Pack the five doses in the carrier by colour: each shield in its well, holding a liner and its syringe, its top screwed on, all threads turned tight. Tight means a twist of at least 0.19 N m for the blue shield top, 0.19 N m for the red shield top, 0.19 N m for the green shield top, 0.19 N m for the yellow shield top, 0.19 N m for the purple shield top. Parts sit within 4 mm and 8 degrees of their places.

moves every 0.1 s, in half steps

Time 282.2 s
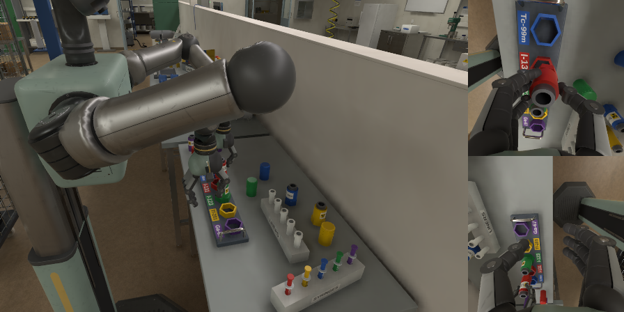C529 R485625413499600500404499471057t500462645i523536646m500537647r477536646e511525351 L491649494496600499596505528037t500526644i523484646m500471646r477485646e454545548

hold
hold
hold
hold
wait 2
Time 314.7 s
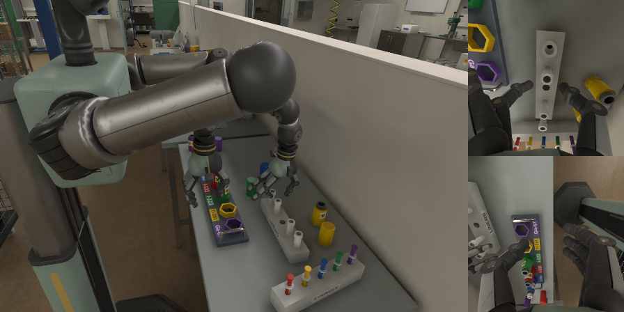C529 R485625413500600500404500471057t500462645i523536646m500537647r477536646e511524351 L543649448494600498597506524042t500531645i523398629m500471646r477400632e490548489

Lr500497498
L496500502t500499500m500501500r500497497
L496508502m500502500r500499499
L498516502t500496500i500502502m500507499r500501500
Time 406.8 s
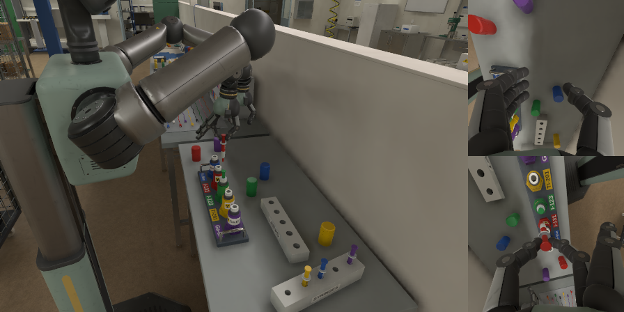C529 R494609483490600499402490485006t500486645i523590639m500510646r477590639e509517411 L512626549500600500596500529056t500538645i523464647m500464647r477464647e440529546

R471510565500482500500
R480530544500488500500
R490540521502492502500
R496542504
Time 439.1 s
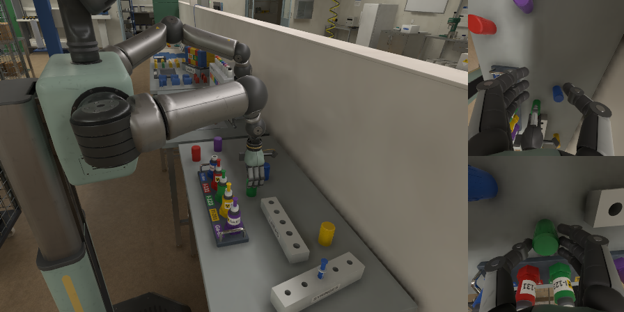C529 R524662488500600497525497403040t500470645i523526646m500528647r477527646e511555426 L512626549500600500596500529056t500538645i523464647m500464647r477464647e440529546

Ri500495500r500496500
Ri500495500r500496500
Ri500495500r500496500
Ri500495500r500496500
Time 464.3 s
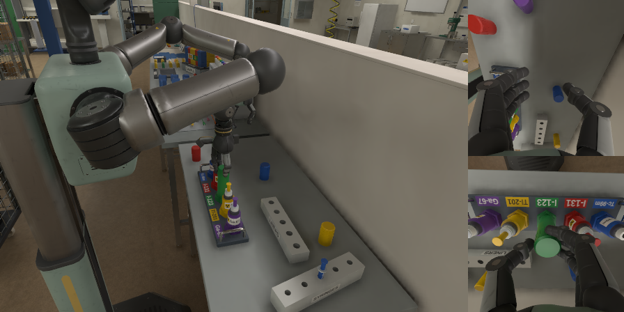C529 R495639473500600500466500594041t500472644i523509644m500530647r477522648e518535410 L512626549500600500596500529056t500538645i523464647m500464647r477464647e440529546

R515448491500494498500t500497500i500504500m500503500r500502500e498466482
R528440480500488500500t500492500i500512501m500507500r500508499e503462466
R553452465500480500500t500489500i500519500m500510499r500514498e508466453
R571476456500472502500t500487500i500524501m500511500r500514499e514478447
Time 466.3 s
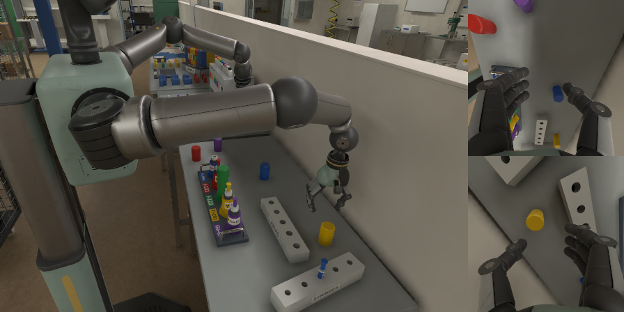C529 R579643425496600500400496507063t500459645i523538647m500539647r477539647e529544379 L512626549500600500596500529056t500538645i523464647m500464647r477464647e440529546

R531544481500486498500e504550526
R511544491500494498500
R500530496
R498512498
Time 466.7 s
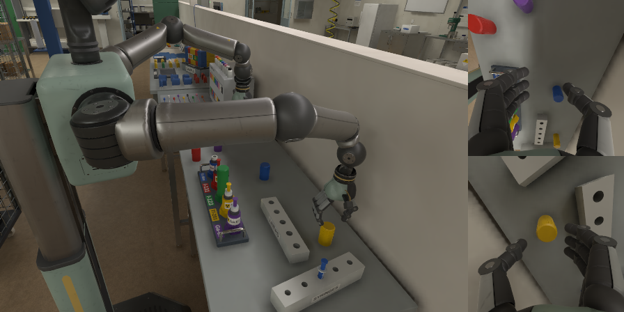C529 R584652423497600500400497500063t500459645i523538647m500539647r477539647e529552382 L512626549500600500596500529056t500538645i523464647m500464647r477464647e440529546

R496504498
hold
hold
hold
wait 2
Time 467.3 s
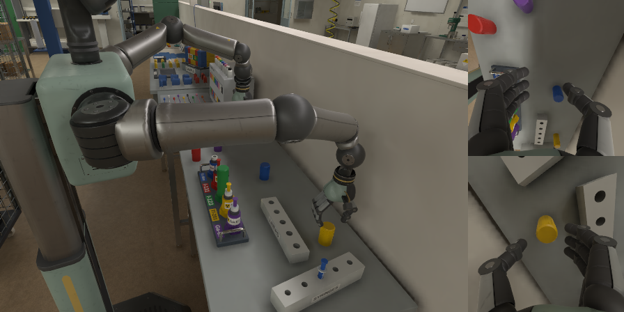C529 R584653423497600500400497500063t500459645i523538647m500539647r477539647e529552382 L512626549500600500596500529056t500538645i523464647m500464647r477464647e440529546

R494496499
hold
hold
hold
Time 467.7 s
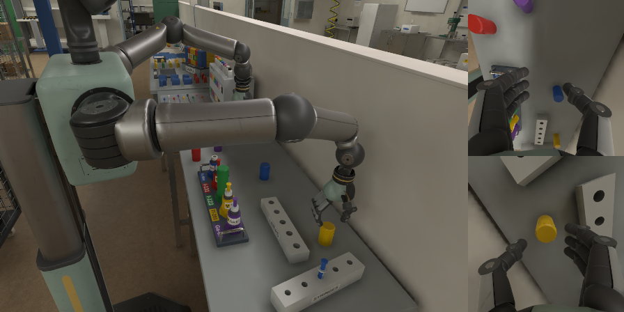C529 R584652423497600500400497500063t500459645i523538647m500539647r477539647e529552381 L512626549500600500596500529056t500538645i523464647m500464647r477464647e440529546

R496514498t500504500i500497500m500496500r500497500
R496528498i500498500m500498500r500498500
R496538498t500514498i500492499m500493499r500492499
R496540498t500502500i500498500m500498500r500498500
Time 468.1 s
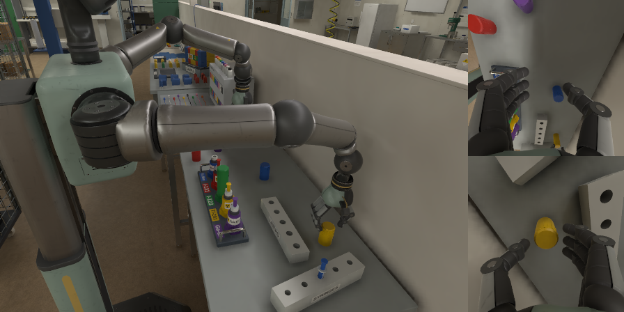C529 R584659423497600500400497500051t500466644i523534646m500535646r477534646e529555382 L512626549500600500596500529056t500538645i523464647m500464647r477464647e440529546

R496530498t500502500i500497500m500496500r500497500
R496514498t500509499i500494500m500494500r500494500e499528512
Rt500500501i500499500m500499500r500499500e499520510
R496500496
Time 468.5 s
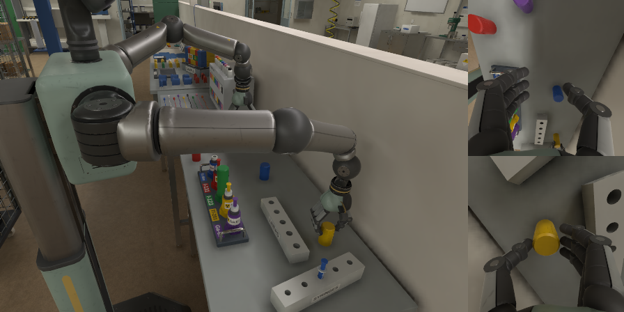C529 R583662423497600500400497500045t500469644i523531646m500532646r477531646e529560383 L512626549500600500596500529056t500538645i523464647m500464647r477464647e440529546

Rm500501500
Rr500501500
Rt500502500i500498500m500499500r500498500
R498498498t500505500i500495500m500495500r500495500
hold
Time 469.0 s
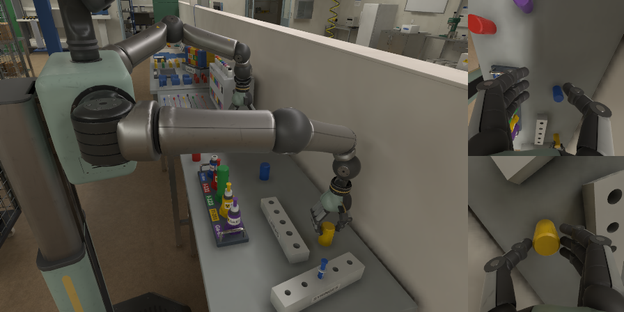C529 R584662423497600500400497500043t500469645i523529646m500530646r477530646e529560383 L512626549500600500596500529056t500538645i523464647m500464647r477464647e440529546

R498500496t500505500i500495500m500495500r500495500
Rt500505500i500495500m500500501r500495500
Rt500501500i500495500m500501500r500495500
Ri500495500r500495500
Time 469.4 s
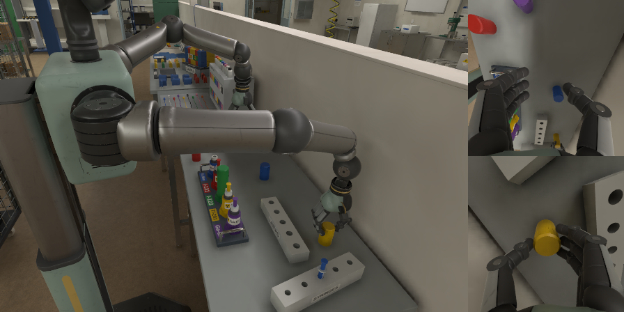C529 R584662423497600500400497500040t500472645i523524646m500530647r477525646e529560383 L512626549500600500596500529056t500538645i523464647m500464647r477464647e440529546

Ri500496500r500495500
R496498498i500496500r500495500
Ri500496500r500495500
Ri500496500r500495500
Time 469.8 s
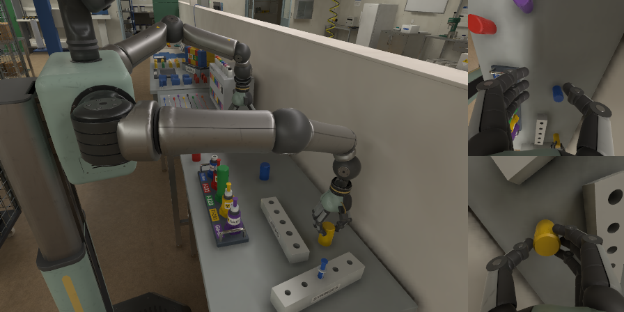C529 R584662423497600500400497500041t500471645i523519646m500530647r477519647e529560383 L512626549500600500596500529056t500538645i523464647m500464647r477464647e440529546

Ri500496500r500495500
Ri500495500r500495500
Ri500501500r500494500
Ri500501500r500494500
Rr500493499
Rr500492499
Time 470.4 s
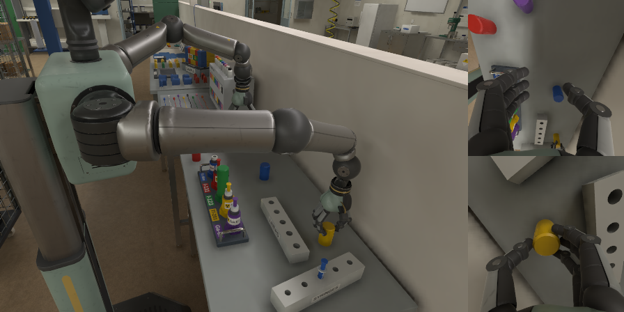C529 R584662423497600500400497500042t500471645i523518647m500530647r477515648e529560383 L512626549500600500596500529056t500538645i523464647m500464647r477464647e440529546

Rr500491499
hold
Rt500502499i500499500r500496498
Rt500514496i500493498m500494499r500491496
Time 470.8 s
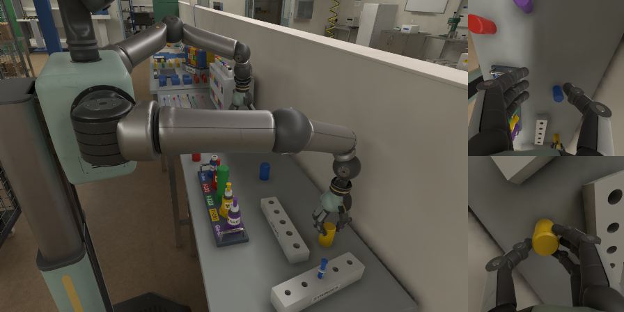C529 R584662423497600500400497500042t500470645i523518647m500530647r477512648e529560383 L512626549500600500596500529056t500538645i523464647m500464647r477464647e440529546

Rt500526491i500487495m500487497r500486493
Rt500529489i500486495m500486497r500483493
Rt500523492i500489496m500491498r500486494
hold
Rm500490498
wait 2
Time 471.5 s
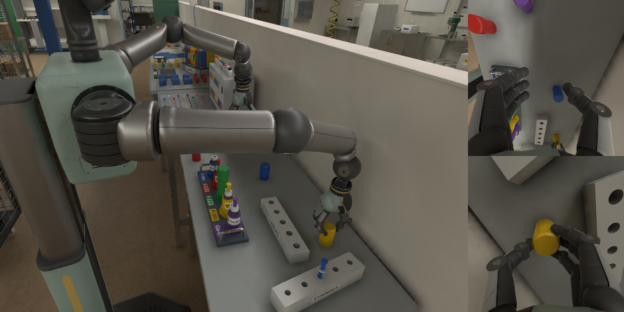C529 R584662423497600500400497500037t500472645i523516646m500527646r477511647e529560383 L512626549500600500596500529056t500538645i523464647m500464647r477464647e440529546

R494482499
R492466499500496500500
R484446503502484500500t500524491i500488496m500489497r500486494
R469432509502470500500t500527490i500487495m500487497r500484493
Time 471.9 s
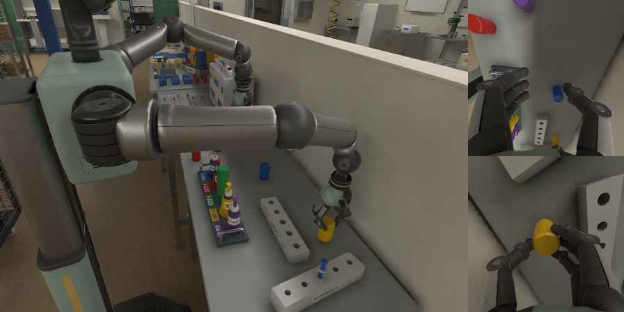C529 R582655424497600500400497492037t500473645i523516646m500527646r477511647e530556381 L512626549500600500596500529056t500538645i523464647m500464647r477464647e440529546

R447432514502446498500t500529488i500485494m500486496r500483492
R428440522502426498500t500531487i500484494m500485496r500482492
R416448527502412500500
R410450530502404500500t500530487
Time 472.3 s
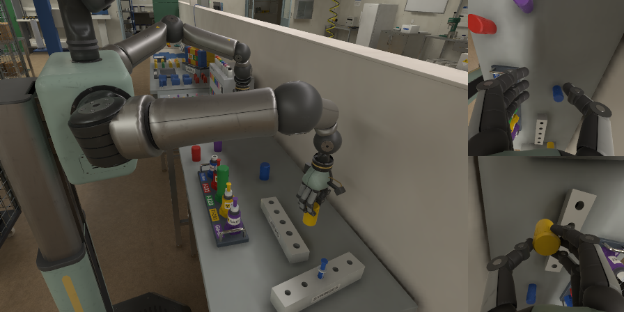C529 R569645428498600500416498446036t500473645i523516646m500527646r477511647e529543373 L512626549500600500596500529056t500538645i523464647m500464647r477464647e440529546

R406450530502402498500e490444495
R406448530502402498500e486442505
R408448530502402498500e485446509
R406450530502402500500e485452513
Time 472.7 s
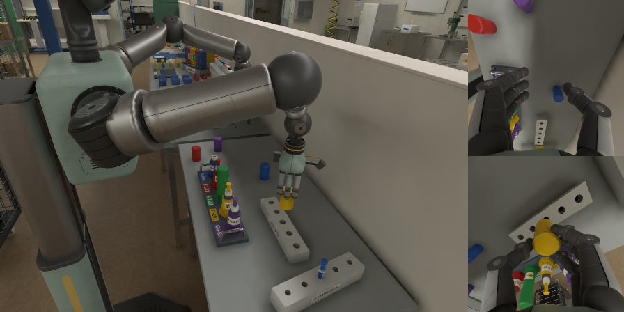C529 R547634436500600500483500401036t500473644i523516646m500527646r477511647e526531371 L512626549500600500596500529056t500538645i523464647m500464647r477464647e440529546

R406450530500402500500e484450519
R408450530500402498500e480450526
R408450530500402498500e476450528
R408450530500402500500e474452530
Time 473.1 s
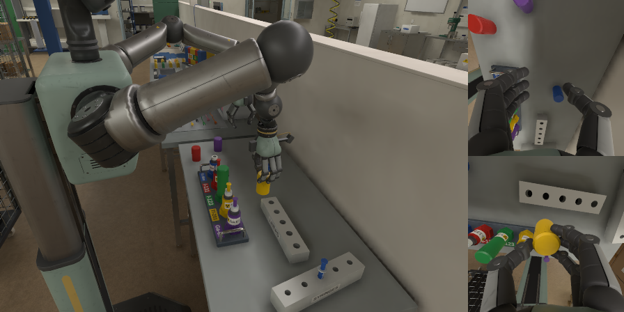C529 R527624443502600500554499416036t500473644i523516646m500527646r477511647e522520376 L512626549500600500596500529056t500538645i523464647m500464647r477464647e440529546

R408448530498402500500e473452534
R408450528498404498500e471454537
R414456527500410498500e469456535
R426466524500420500500e471464533
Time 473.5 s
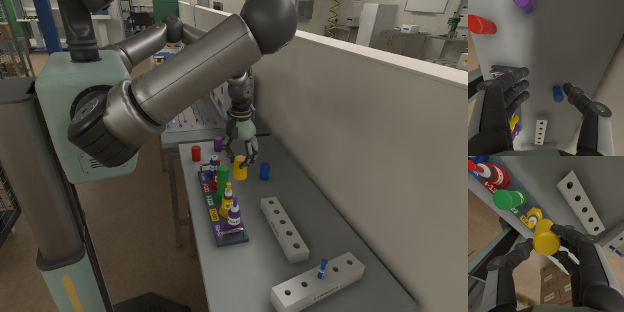C529 R508615450503600500595497470036t500473644i523516646m500527646r477511647e515509383 L512626549500600500596500529056t500538645i523464647m500464647r477464647e440529546

R441488517498436500500
R457512512498454500500
R476530506500474500500
R490538501500490500500
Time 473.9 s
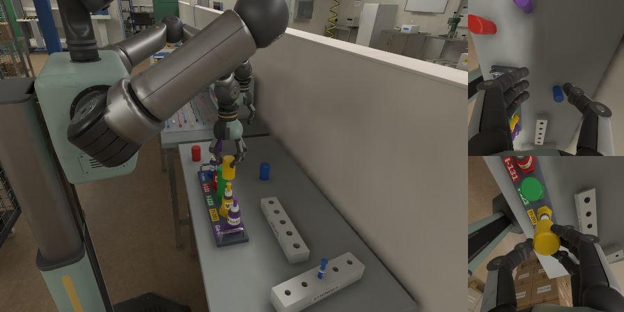C529 R500619453504600500600496500036t500473644i523516646m500527646r477511647e513508389 L512626549500600500596500529056t500538645i523464647m500464647r477464647e440529546

R498528496i500484493m500484495
R498512496
R498500496502500500500
hold
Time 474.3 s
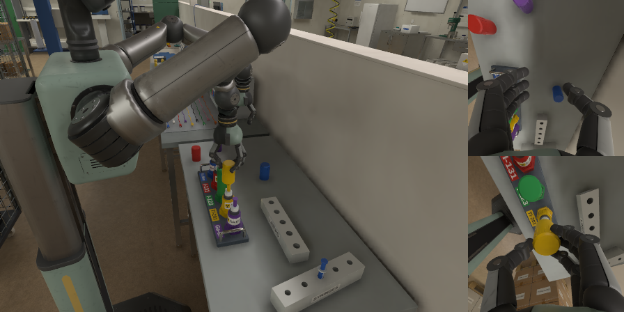C529 R500622453504600500600496500036t500473644i523516646m500527646r477511647e514510391 L512626549500600500596500529056t500538645i523464647m500464647r477464647e440529546

hold
hold
hold
hold
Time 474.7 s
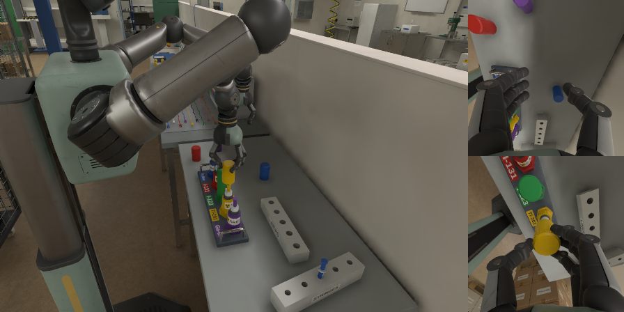C529 R500622453503600500600497500036t500473644i523516646m500527646r477511647e514510391 L512626549500600500596500529056t500538645i523464647m500464647r477464647e440529546

hold
R500496496
hold
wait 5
R496508498498500498500
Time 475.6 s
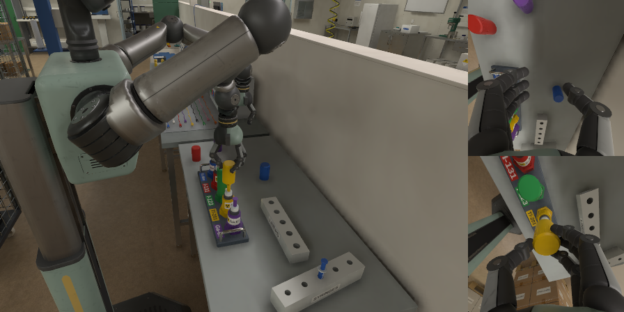C529 R501622453504600500600496500036t500473644i523516646m500527646r477511647e514511391 L512626549500600500596500529056t500538645i523464647m500464647r477464647e440529546

R494520499498500496500
R496534498498500496500
R498542498
R498542498
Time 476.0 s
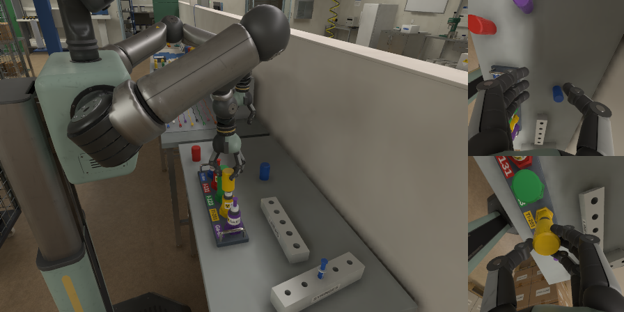C529 R500631453505600498600495500036t500473644i523516646m500527646r477511647e515515396 L512626549500600500596500529056t500538645i523464647m500464647r477464647e440529546

R498534496
R498522496
R498514496
R498508498
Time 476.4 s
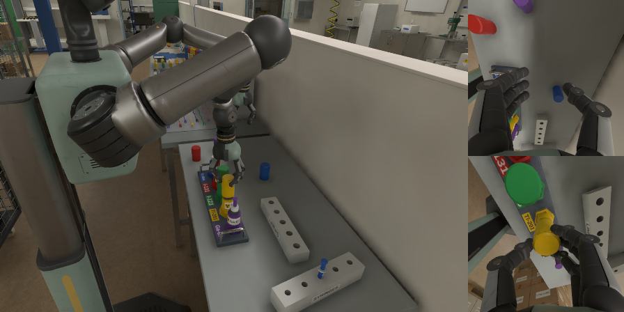C529 R500637452506600498600494500036t500473644i523516646m500527646r477511647e517519399 L512626549500600500596500529056t500538645i523464647m500464647r477464647e440529546

R498504498
hold
hold
hold
R500498498500514500500r500483493
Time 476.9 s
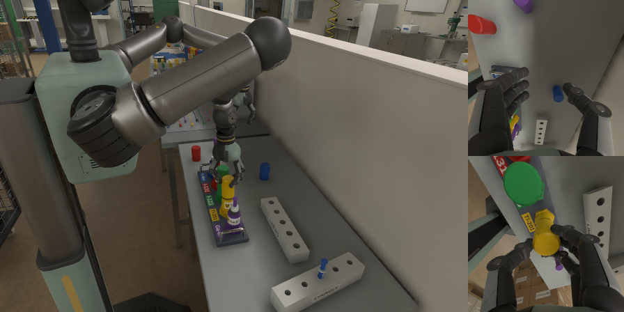C529 R500637453506600498600494500036t500473644i523516646m500527646r477511647e517520399 L512626549500600500596500529056t500538645i523464647m500464647r477464647e440529546

R500498498500530500500
R500498500500554502500e506512499
R500498500502576502500
R500498500502592502500
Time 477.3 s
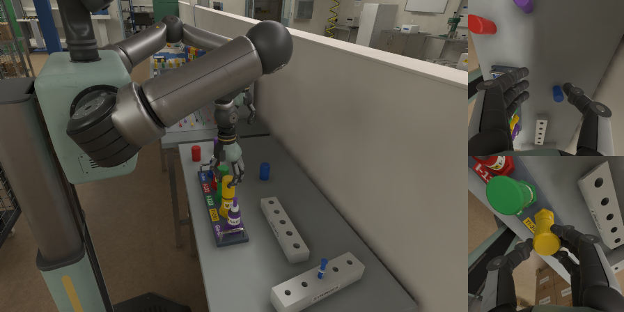C529 R500637453504600497595495471036t500473644i523516646m500527646r477511648e518522398 L512626549500600500596500529056t500538645i523464647m500464647r477464647e440529546

R500498498504602502500
R500498498504606502500e515526483
R500498498504606502500
R500498500504608500500
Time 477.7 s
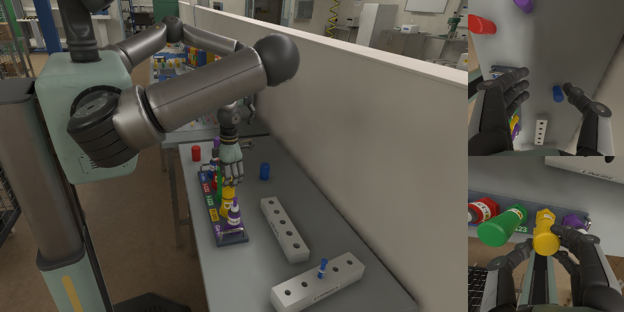C529 R500638453500600498540498409036t500473645i523516646m500527646r477511648e522528395 L512626549500600500596500529056t500538645i523464647m500464647r477464647e440529546

R500498500504608500500
R500496500504606500500e511520485
R502496500502606500500
R502496500502606498500
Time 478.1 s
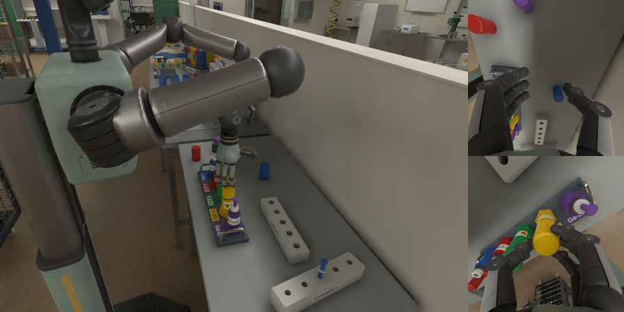C529 R501638453499600499463499407036t500473645i523516646m500527646r477511648e524533392 L512626549500600500596500529056t500538645i523464647m500464647r477464647e440529546

R502496500502608498500
R502496500502608498500e507518491
R502496498502608498500
R502496496500608498500e500500500
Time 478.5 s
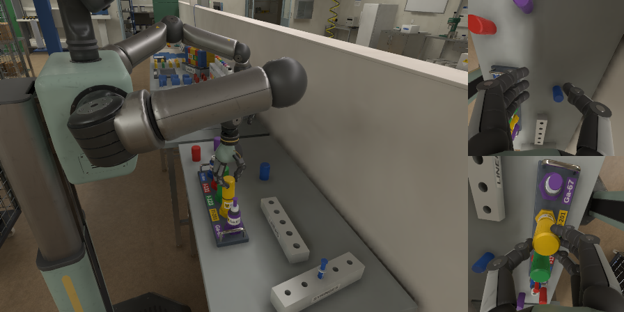C529 R501638453499600500408499462036t500473645i523516646m500527646r477511648e526537391 L512626549500600500596500529056t500538645i523464647m500464647r477464647e440529546

R502496496500608498500e496490502
R502494496500606498500
R500494496500606498500e502506498
R500494496500606498500e496490504
